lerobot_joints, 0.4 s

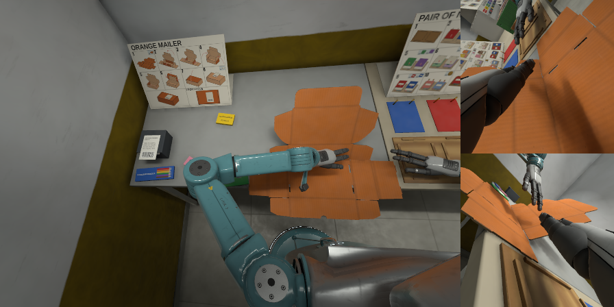R joints 16 61 -34 87 142 -50 -103, 423 -276 819, 21 49 -84, 31 79 54, 30, tips 56 103 74, 27 143 96, 5 153 102. L joints 76 41 -94 120 46 -46 12, 428 51 879, 25 3 -97, -27 96 -4, 29, tips 55 -104 74, 27 -143 97, 4 -153 102. Torso joints 305. Base. Camera 149 251 1648, 37 16 -91, 5 -99 -15
{"right_j1.pos": 16.4, "right_j2.pos": 61.0, "right_j3.pos": -34.4, "right_j4.pos": 86.8, "right_j5.pos": 141.7, "right_j6.pos": -49.9, "right_j7.pos": -103.4, "right_grip.pos": 31, "right_thumb_x.pos": 55.8, "right_thumb_y.pos": 103.5, "right_thumb_z.pos": 74.4, "right_index_x.pos": 26.9, "right_index_y.pos": 143.0, "right_index_z.pos": 96.4, "right_middle_x.pos": 4.7, "right_middle_y.pos": 153.3, "right_middle_z.pos": 101.8, "left_j1.pos": 76.4, "left_j2.pos": 41.1, "left_j3.pos": -94.0, "left_j4.pos": 119.7, "left_j5.pos": 45.7, "left_j6.pos": -45.9, "left_j7.pos": 11.8, "left_grip.pos": 30, "left_thumb_x.pos": 55.5, "left_thumb_y.pos": -104.0, "left_thumb_z.pos": 74.2, "left_index_x.pos": 27.0, "left_index_y.pos": -143.1, "left_index_z.pos": 97.2, "left_middle_x.pos": 4.1, "left_middle_y.pos": -153.1, "left_middle_z.pos": 102.2, "t1.pos": 304.8, "forward.pos": 0.0, "left.pos": 0.0, "turn_left.pos": 0.0}

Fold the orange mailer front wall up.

{"right_j1.pos": -15.9, "right_j2.pos": 57.8, "right_j3.pos": -10.1, "right_j4.pos": 96.9, "right_j5.pos": 142.4, "right_j6.pos": -52.0, "right_j7.pos": -112.9, "right_grip.pos": 31, "right_thumb_x.pos": 55.8, "right_thumb_y.pos": 103.5, "right_thumb_z.pos": 74.4, "right_index_x.pos": 26.5, "right_index_y.pos": 143.2, "right_index_z.pos": 97.2, "right_middle_x.pos": 4.7, "right_middle_y.pos": 152.9, "right_middle_z.pos": 101.8, "left_j1.pos": 76.8, "left_j2.pos": 40.7, "left_j3.pos": -94.2, "left_j4.pos": 119.3, "left_j5.pos": 46.6, "left_j6.pos": -46.2, "left_j7.pos": 11.2, "left_grip.pos": 30, "left_thumb_x.pos": 55.8, "left_thumb_y.pos": -104.5, "left_thumb_z.pos": 74.5, "left_index_x.pos": 27.0, "left_index_y.pos": -143.1, "left_index_z.pos": 97.1, "left_middle_x.pos": 4.1, "left_middle_y.pos": -153.2, "left_middle_z.pos": 102.0, "t1.pos": 305.3, "forward.pos": 0.0, "left.pos": 0.2, "turn_left.pos": 0.0}
